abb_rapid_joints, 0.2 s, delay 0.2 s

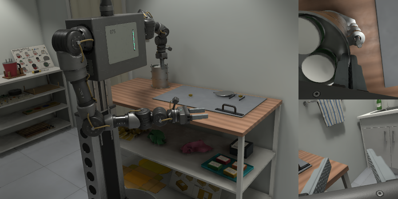R joints -1 -5 -46 92 9 -4 -5, 476 137 932, 80 61 0, 61 -80 0, 64. L joints 78 134 -119 65 -58 22 -97, -185 776 965, 0 1 -100, 85 -53 0, 3. Torso joints 826. Base. Camera 1043 -1014 1438, -58 75 -32, 80 59 -7
T_ROB_R: MoveAbsJ [-0.7,-5.0,-46.1,92.0,8.8,-4.3,-4.6], vmax, fine, tool0;
T_ROB_R: g_MoveTo 63.7;
T_ROB_L: MoveAbsJ [78.5,134.2,-119.1,64.6,-58.1,22.5,-97.2], vmax, fine, tool0;
T_ROB_L: g_MoveTo 2.8;
Set_torso [826.0];
Set_base [0.0,0.0,0.0];

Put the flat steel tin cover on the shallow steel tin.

T_ROB_L: MoveAbsJ [78.5,134.2,-119.1,64.6,-58.0,22.4,-97.2], vmax, fine, tool0;
T_ROB_L: g_MoveTo 13.8;
Set_base [0.2,0.0,0.0];
